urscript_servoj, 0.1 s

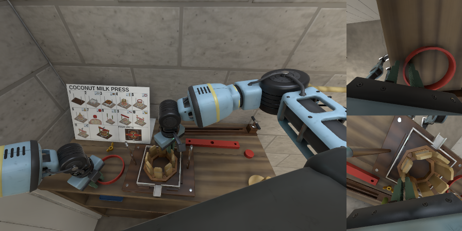R joints 105 27 -106 104 84 -74 -126, 434 -92 118, 0 0 -100, -41 91 0, 7. L joints 103 42 -123 104 -103 57 -62, 426 233 20, 0 0 -100, 78 -63 -1, 26. Torso joints 475. Base. Head -16 45. Camera 144 -22 619, 68 -19 -71, -27 -96 0
servoj([1.8284, 0.4629, -1.8528, 1.8136, 1.4606, -1.2878, -2.1933]) # right
rq_move(239) # right
servoj([1.8003, 0.7259, -2.1390, 1.8139, -1.7967, 0.9984, -1.0818]) # left
rq_move(196) # left
set_torso([0.475])
set_base([0.000, 0.000, 0.0000])
set_head([-0.2782, 0.7846])

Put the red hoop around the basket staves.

rq_move(255) # right
servoj([1.8000, 0.7281, -2.1390, 1.8173, -1.8031, 0.9962, -1.0733]) # left
